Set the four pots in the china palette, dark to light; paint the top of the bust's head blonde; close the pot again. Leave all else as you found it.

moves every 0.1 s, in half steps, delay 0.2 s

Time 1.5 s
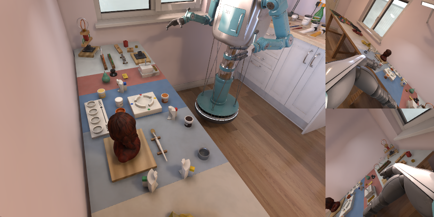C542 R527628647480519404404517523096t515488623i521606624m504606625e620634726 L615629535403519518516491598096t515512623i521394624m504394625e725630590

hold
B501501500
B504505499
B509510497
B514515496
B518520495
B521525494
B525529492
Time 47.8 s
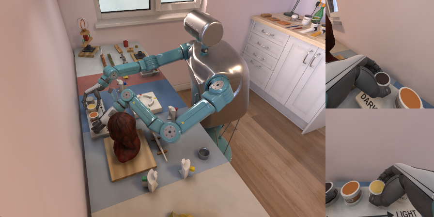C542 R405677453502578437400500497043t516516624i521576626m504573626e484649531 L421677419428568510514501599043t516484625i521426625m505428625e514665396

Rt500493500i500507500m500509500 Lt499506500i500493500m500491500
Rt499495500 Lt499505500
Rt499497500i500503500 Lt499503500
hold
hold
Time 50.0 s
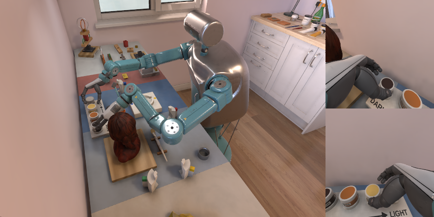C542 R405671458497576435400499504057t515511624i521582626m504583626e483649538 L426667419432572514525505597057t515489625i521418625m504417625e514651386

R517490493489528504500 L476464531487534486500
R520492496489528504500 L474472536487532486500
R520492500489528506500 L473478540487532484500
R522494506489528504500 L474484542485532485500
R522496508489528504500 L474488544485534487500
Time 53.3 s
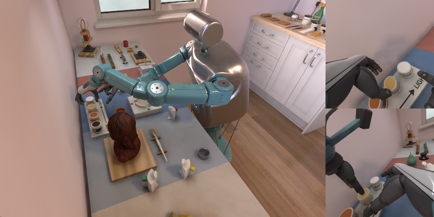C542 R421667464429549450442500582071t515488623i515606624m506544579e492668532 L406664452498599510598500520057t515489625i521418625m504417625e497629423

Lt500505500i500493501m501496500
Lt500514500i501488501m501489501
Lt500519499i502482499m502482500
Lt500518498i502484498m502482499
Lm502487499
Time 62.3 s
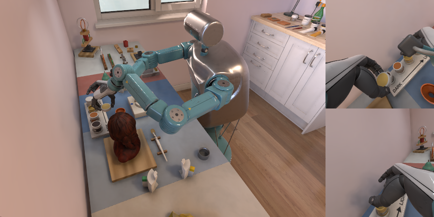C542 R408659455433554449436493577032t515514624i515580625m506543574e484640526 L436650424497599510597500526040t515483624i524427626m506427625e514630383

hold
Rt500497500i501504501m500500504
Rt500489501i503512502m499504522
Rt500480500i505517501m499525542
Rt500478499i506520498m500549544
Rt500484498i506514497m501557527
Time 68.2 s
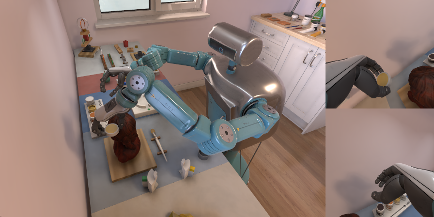C542 R450617405455572447412475541023t515528624i524566625m506566625e498614493 L463620356496599510592500539041t516483624i524427626m506427625e543611346

B482553522
B484547519
B486541516
B489533513
B493524510
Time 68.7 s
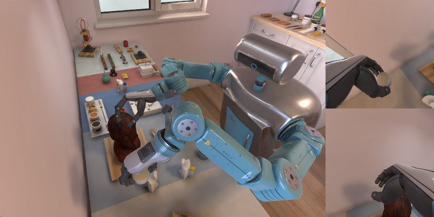C542 R473617365460572444409475533024t515528624i524566625m506566625e514614455 L490620318495599510589500547041t516483624i524427626m506427625e572611312

R498500502500500500500 Lt500484497m500506498 B496514506
hold
hold
hold
hold
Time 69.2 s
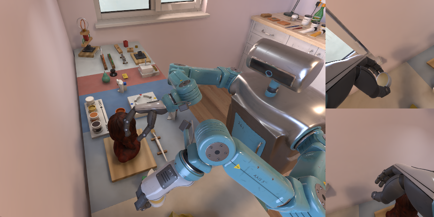C542 R481617353461572443408475531024t515528624i524566625m506566625e521614441 L499620306495599509587500549041t516483624i524427626m506427625e584611301

hold
hold
R501504504502498500500
R512522520508492500500
R524542538515486503500
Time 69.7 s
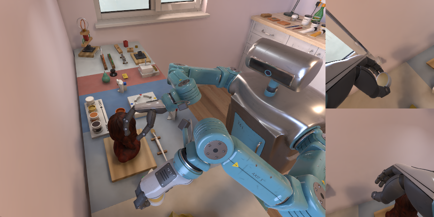C542 R480617353461572443408475531024t515528624i524566625m506566625e521614442 L499620307495599509587500549041t515483624i524427626m506427625e583611301

R533560553521482504500
R538572558527480503500
R538578558529478502500e491522567
R534582559529478502500e495520566
R530580561529480502500e498522564
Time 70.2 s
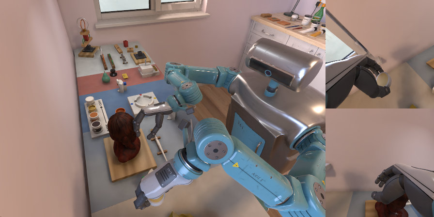C542 R488632366467581451406468512024t515528624i524566625m506566625e518620454 L499620306495599509587500549041t515483624i524427626m506427625e583611301

R527578564529482502500e502522563
R526574568529482502500e506520564
R524572571529482502500e509518566
R523568573529484502500e512516563
R520562571527486503500e516512558
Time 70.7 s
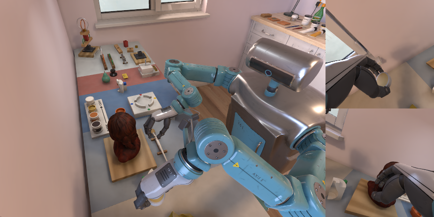C542 R497654384471591469407466485024t515528624i524566625m506566625e518626472 L499620306495599509587500549041t515483624i524427626m506427625e583611301

R518552562525488503500
R516546548521492502500
R508536529515496501500
R503524516510496500500
R501512506
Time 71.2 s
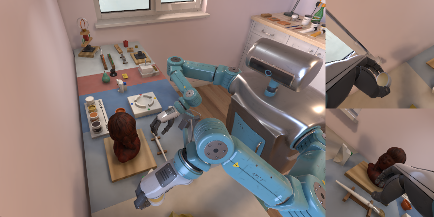C542 R501669401471595486411468468024t515528624i524566625m506566625e521630487 L499620306495599509587500549041t515483624i524427626m506427625e583611301

hold
hold
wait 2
R500520498
R501540496498498500500
R499546496498496498500
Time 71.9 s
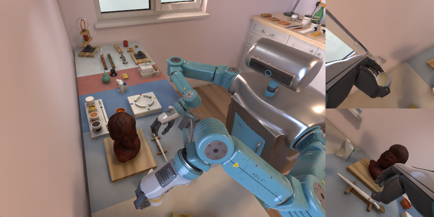C542 R502671402471595489411469466024t515528624i524566625m506566625e521631488 L499620306495599509587500549041t515483624i524427626m506427625e583611301

R497540496
R495532497e500512498
R495526497e500508498
R493522497e500508498
R495522497
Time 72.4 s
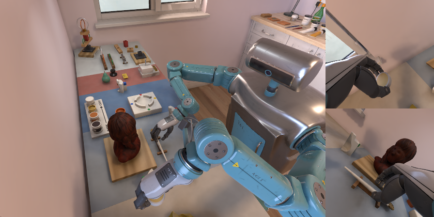C542 R501681401472595488412469464024t515528624i524566625m506566625e522637488 L499620306495599509587500549041t515483624i524427626m506427625e583611301

R496514499
hold
R500500500
Rt500502500i500497500m500497500
Rt500504500i500495500m500495500
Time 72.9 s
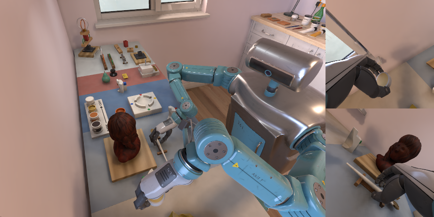C542 R500686401472595487412469464024t515528624i524566625m506566625e522638487 L499620306495599509587500549041t515483624i524427626m506427625e583611301

Ri500495500m500495500
Rt500504500i500494500m500495500
Ri500494500m500495500
Rt500503500i500494500m500495500
Rt500503501i500494500m500495500
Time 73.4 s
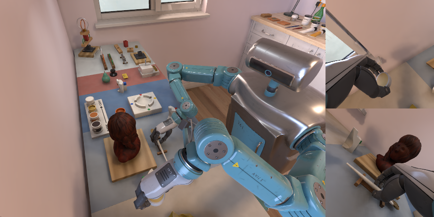C542 R500686400472595487412469464013t515532624i524559626m506560625e522638487 L499620306495599509587500549041t515483624i524427626m506427625e583611301

Rt500501500i499498499m500499499
Rt501508498i498495498m500497498
Rt502516494i498493496m499494496
Rt502521492i498490496m499491496
hold
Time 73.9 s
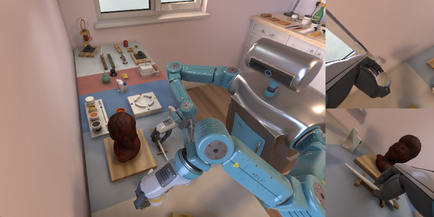C542 R500686400472595487412469464008t515533625i524556626m507557625e522638487 L499620306495599509587500549041t515483624i524427626m506427625e583611301

Ri498488496m500490496
hold
hold
R500478500
R498456502498500500500
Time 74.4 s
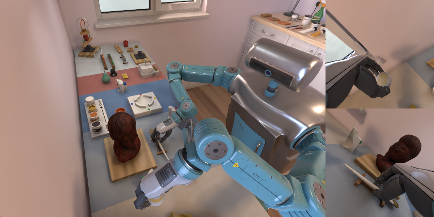C542 R500686400472595487412469464006t515534624i525555626m507556625e522638487 L499620306495599509587500549041t515483624i524427626m506427625e583611301

R493448514494506501500
R483450528490512500500
R468454547484520499500e520480551
R456458566478524500500e534484567
R450462575474526501500e543492573
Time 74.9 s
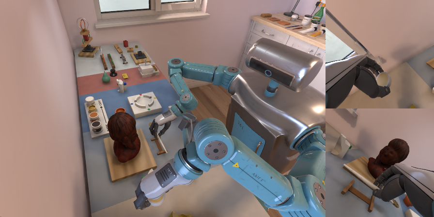C542 R497674404471594484410467472006t515534624i525555626m507556625e523635491 L499620306495599509587500549041t515483624i524427626m506427625e583611301

R446464576474528503500t503520492i497490496e544496569
R443468574474528503500e545498562
R439470575474526503500e543498551
R435470574474526503500e539498545
R432472570473526505500e536498538
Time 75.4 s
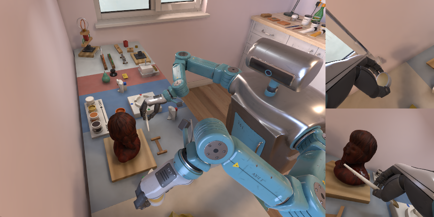C542 R483664424464588470407463504006t515534624i525555626m507556625e534632509 L499620306495599509587500549041t515483624i524427626m506427625e583611301

R427470565471524506500
R423472562473524505500
R417474555473524505500
R412472548471522506500
R406472539469520506500
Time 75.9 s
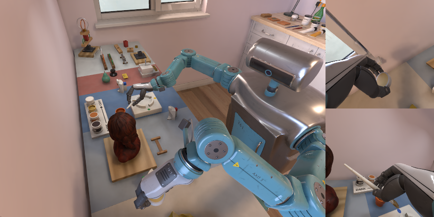C542 R462656442452577458413464534006t515534624i525555626m507556625e542632518 L499620306495599509587500549041t515483624i524427626m506427625e583611301

R402476531469520506500
R400478522469520506500
R398480512468518504500e458502453
R394484502466516505500e454502444
R395484496466514505500
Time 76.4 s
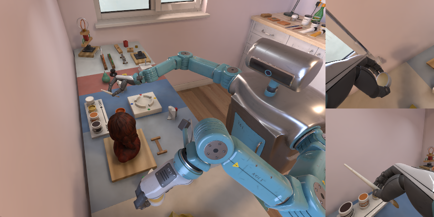C542 R436649450440560447423475559006t515534624i525555626m507556625e537633513 L499620306495599509587500549041t515483624i524427626m506427625e583611301

R396490492468512504500
R400494489470512504500t504520493m498490495
R414500488474510503500
R430506487478506502500
R455510490484504501500
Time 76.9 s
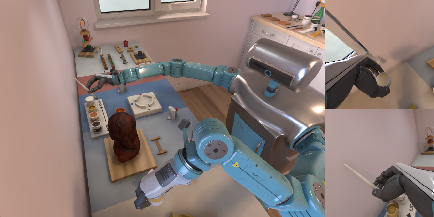C542 R408645449432541440431493572006t515534624i525555626m507556625e524635494 L499620306495599509587500549041t515483624i524427626m506427625e583611301

R476512492490504502500 Lt501485497i498509498m500506499
R489510496496502501500
hold
R500500498
hold
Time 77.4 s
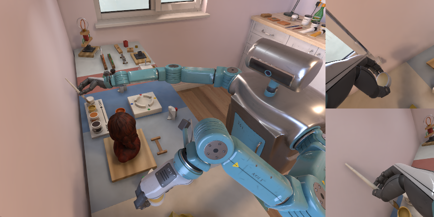C542 R399647448430534437433500575006t516534624i525555626m506556625e519636479 L499620306495599509587500549041t515483624i523427625m506427625e583611301

hold
hold
R502524502
R503544504
R503546504
R505536503e503512505
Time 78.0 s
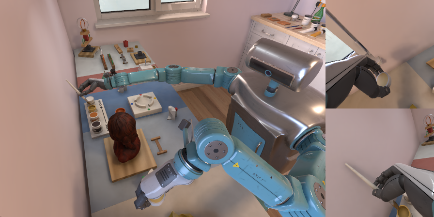C542 R399651448430535438433500575006t516534624i525555626m506556625e519637479 L499620306495599509587500549041t515483624i523427625m506427625e583611301

R505526503
R502520502
R500514500
hold
hold
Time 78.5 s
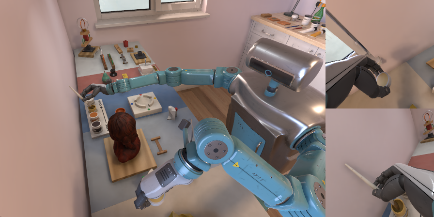C542 R400658449430534437433500574006t516534624i525555626m506556625e520641479 L499620306495599509587500549041t515483624i523427625m506427625e583611301

hold
R498490500
R498474498
R495452495t502520493m500492496
R496440491500498500500
R517436480503490504500
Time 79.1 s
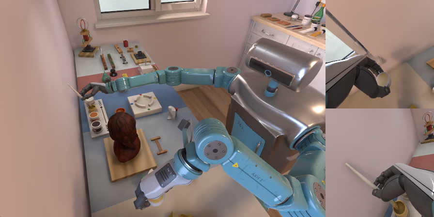C542 R399655448430534438433500575006t516534624i525555626m506556625e519640479 L499620306495599509587500549041t515483624i523427625m506427625e583611301

R541438471506482509500
R562442465509476513500e523484575
R575448457509472515500
R582456451509472515500
R584460449509470515500
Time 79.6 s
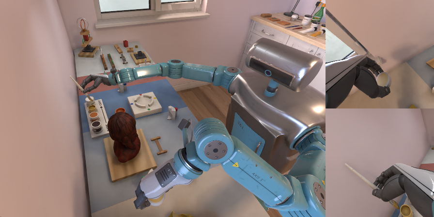C542 R409638441437533430424491564006t516534624i525555626m507556625e522634489 L499620307495599509587500549041t515483624i523427625m506427625e583611301

R583460447511468512500
R583460447511468512500
R581462445509468515500e520482531
R581464443509466515500
R580462441511466514500
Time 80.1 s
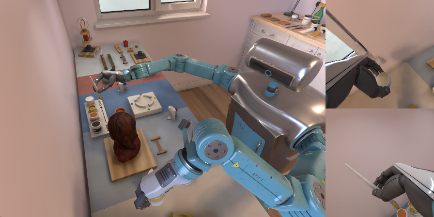C542 R432627426453533418412476540006t516534624i525555626m507556625e529632503 L499620306495599509587500549041t515483624i523427625m506427625e583611301

R578464440511466514500
R576464440511466512500
R576464440509466513500
R578466440509466515500e502462498
R575468438511466514500
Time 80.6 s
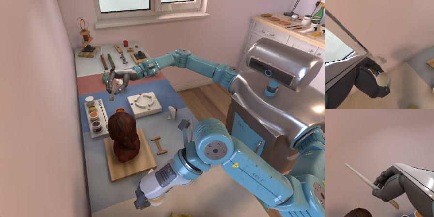C542 R454617410476537410408461509006t516534624i525555626m507556625e532627507 L499620306495599509587500549041t515483624i523427625m506427625e583611301

R572470441511468512500
R571476445508470511500
R562484453506472511500
R548492462506478509500
R532502475505484505500
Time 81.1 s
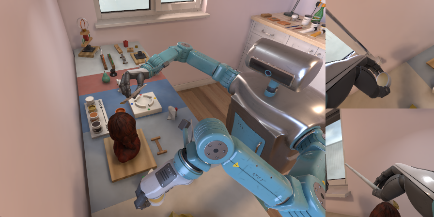C542 R475610395498543410415451479006t516534624i525555626m507556625e532616505 L499620306495599509587500549041t515483624i523427625m506427625e583611301

R520508486503490504500
R509506494
R504504497500498500500
hold
hold
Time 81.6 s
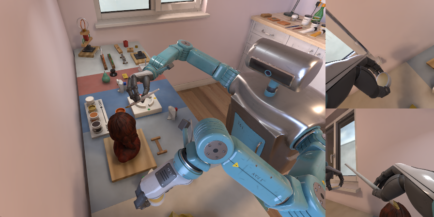C542 R482610390505546411420448469006t516534624i525555626m507556625e532613503 L499620306495599509587500549041t515483624i523427625m506427625e583611301

hold
R502532508e504506509
R503558514500498500500e507520515
R499548506e499526506 Le500502502
R499526486502500500500t501521492e490522490 Lt500485497i499508498
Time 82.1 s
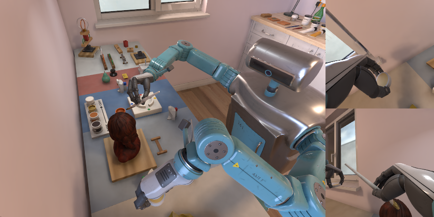C542 R482615391506546411421448468006t516534624i525555626m507556625e532614504 L499620306495599509587500549041t515483624i523427625m506427625e583611301

R506506466513506504500e479524476
R512498457522514506500e475518466
R511498453524518508500
R513500451524516509500
R512508449526516509500
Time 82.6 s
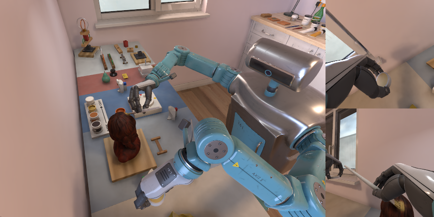C542 R483620385499555417420450468006t515534624i525555626m507556625e528620501 L499620306495599509587500549041t515483624i523427625m506427625e583611301

R510514449527516511500
R510522449527516511500
R511526453524516509500
R514512467518512507500
R514494487
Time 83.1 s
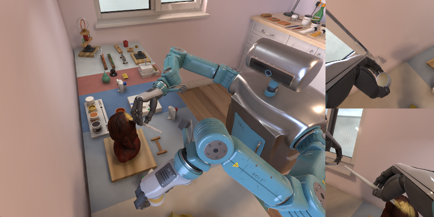C542 R485624372482573434420450467006t515534624i525555626m507556625e522615485 L499620306495599509587500549041t515483624i523427625m506427625e583611301

R503474514493494493500
R489462535481488487500
R479460549477486484500
R478468551477484484500
R476476554477484486500
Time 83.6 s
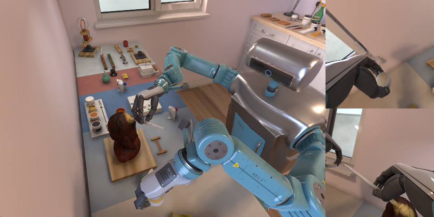C542 R486619373486571431418452468006t515534624i525555626m507556625e522613484 L499620307495599509587500549041t515483624i523427625m506427625e583611301

R472486554477486486500
R470496555477488486500
R469504551477488486500
R468514547477486486500
R471520540477488488500 Lt501485498m500507498
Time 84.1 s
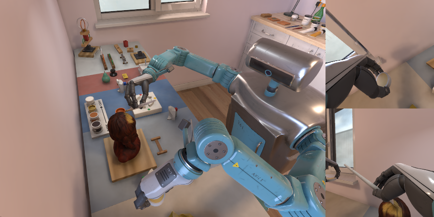C542 R479614387504555417417456467006t515534624i525555626m507556625e527619498 L499620306495599509587500549041t515483624i523427625m506427625e583611301

R483518518486494493500
R496512489498498498500e494500491
R509500464513504504500
R515490450525510505500
R516488446530514508500t503520493m499492497
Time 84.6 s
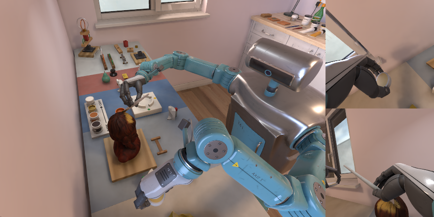C542 R475618391513545412416458466006t515534624i525555626m507556625e528627501 L499620306495599509587500549041t515483624i523427625m506427625e583611301

R515496444530514508500
R515504442530514508500
R515510440530514508500e488454439
R513518440530514508500e491456433
R513526442530514508500
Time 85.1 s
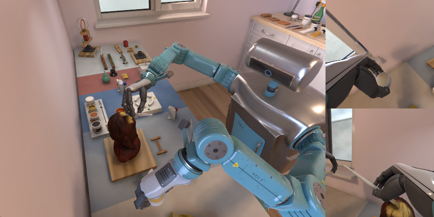C542 R479618377499568427415461465006t515534624i525555626m507556625e525611489 L499620306495599509587500549041t515483624i523427625m506427625e583611301

R512536447531514510500
R511536451529512511500
R511520463520508506500
R510498480
R498470511491496494500
